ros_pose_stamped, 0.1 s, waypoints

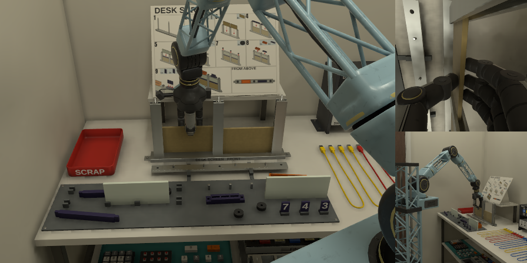R 873 -27 118, 19 -9 -98, 88 -42 21, 3, tips 0 -15 175, 30 11 178, 0 11 178, -30 11 178. Base. Camera -116 449 761, 76 -39 -52, -46 -89 -1
pose: {position: {x: 0.8725, y: -0.0269, z: 0.1184}, orientation: {x: 0.841, y: 0.531, z: 0.055, w: 0.087}}
gripper: {position: 0.0030}
thumb: {thumb_x: 0.0000, thumb_y: -0.0149, thumb_z: 0.1752}
index: {index_x: 0.0303, index_y: 0.0115, index_z: 0.1780}
middle: {middle_x: 0.0000, middle_y: 0.0114, middle_z: 0.1781}
ring: {ring_x: -0.0303, ring_y: 0.0115, ring_z: 0.1782}
base: {forward: 0.0000, left: 0.0000, turn_left: 0.000}

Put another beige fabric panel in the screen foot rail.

pose: {position: {x: 0.8725, y: -0.0269, z: 0.1084}, orientation: {x: 0.841, y: 0.531, z: 0.057, w: 0.089}}
gripper: {position: 0.0000}
thumb: {thumb_x: 0.0000, thumb_y: -0.0046, thumb_z: 0.1710}
index: {index_x: 0.0303, index_y: 0.0055, index_z: 0.1756}
middle: {middle_x: 0.0000, middle_y: 0.0054, middle_z: 0.1758}
ring: {ring_x: -0.0303, ring_y: 0.0053, ring_z: 0.1752}
